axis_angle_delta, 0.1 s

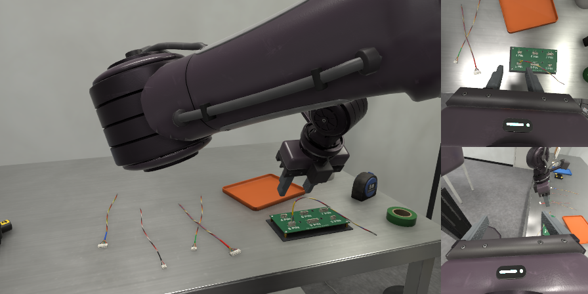R 407 -112 272, -25 88 -40, 93 33 15, 110. L 517 178 126, 54 4 -84, 7 -100 0, 45. Camera -41 435 393, 94 -18 -29, -19 -98 0

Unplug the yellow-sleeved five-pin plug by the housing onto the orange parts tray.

right position: 0.0 0.0 0.0; rotation: -0.15 -0.97 -0.16 0.1
left position: 0.1 -1.1 -0.7; rotation: -0.29 0.94 0.16 0.8
